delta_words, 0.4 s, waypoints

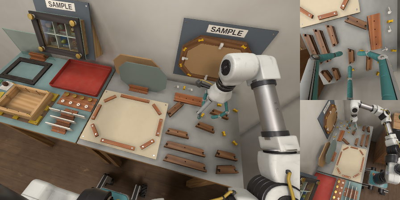R 260 597 318, 0 100 0, 84 0 54, 57, tips 0 -35 200, 30 17 199, -30 17 199. Base. Camera 1583, 1 84 55, 100 -1 0

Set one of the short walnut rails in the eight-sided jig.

R right 51 down 87 near 9 ccw 34 open 1t500500500i500500500m500500500 B500500500
